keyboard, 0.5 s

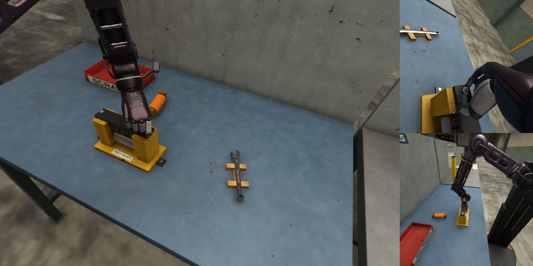R -121 452 430, 0 100 1, 38 1 -93, 8, tips 14 24 90, 15 53 92, 6 37 53, -8 35 48, -18 35 43. Base. Camera 573, 4 72 69, 100 -5 0

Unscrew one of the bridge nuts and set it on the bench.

> w2 e58 middle 0 0 6 ring 0 -1 3 little 0 -1 3
